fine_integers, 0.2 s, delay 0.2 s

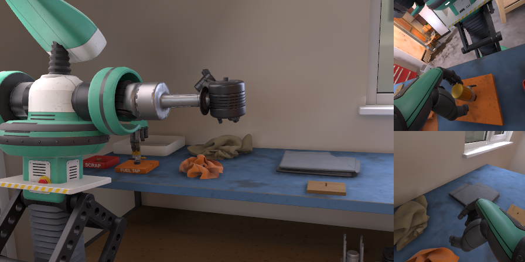R 520 -383 210, 51 28 -82, 49 -87 0, 26, tips 15 18 124, 15 75 125, 6 43 74, -10 40 66, -21 39 60. L 476 7 96, 1 -2 -100, 89 46 0, 44, tips 14 -19 124, 24 -78 125, 6 -78 125, -10 -41 60, -22 -40 54. Base. Camera -859 -789 429, 92 36 -18, 36 -93 -4
52050,-38326,21025,-27663,-7173,-8809,2619,1506,1814,12449,1481,7537,12545,603,4328,7434,-965,3990,6590,-2100,3876,5979,47600,742,9637,16238,26647,-149,4404,1354,-1911,12430,2407,-7791,12538,589,-7840,12507,-1013,-4135,6022,-2191,-4027,5434,0,0,0

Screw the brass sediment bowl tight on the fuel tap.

52031,-38330,20984,-27668,-7168,-8803,2599,1512,1822,12450,1472,7503,12542,597,4344,7462,-972,3994,6607,-2073,3871,5969,47704,826,9958,3063,31095,-344,4331,1514,-1808,12425,2371,-7650,12543,589,-7546,12488,-1011,-4081,6424,-2146,-3952,5799,-19,3,2
